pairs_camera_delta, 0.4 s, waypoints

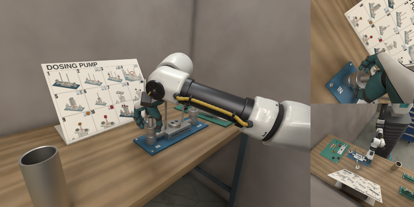R -17 76 523, 15 85 51, -82 -18 55, 46, tips 14 16 124, 24 77 125, 6 77 125, -10 40 62, -21 39 57. Base. Camera 1133, -1 -95 -33

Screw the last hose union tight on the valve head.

position x=+2 y=+0 z=+0 rotation rx=-0.4 ry=-42.1 rz=-14.5 grip=-1 thumb thumb_x=+0 thumb_y=+0 thumb_z=+0 index index_x=+0 index_y=+0 index_z=+0 middle middle_x=+0 middle_y=+0 middle_z=+0 ring ring_x=+0 ring_y=+0 ring_z=+3 little little_x=+0 little_y=+0 little_z=+2 | base forward=+0 left=+0 turn_left=+0.0
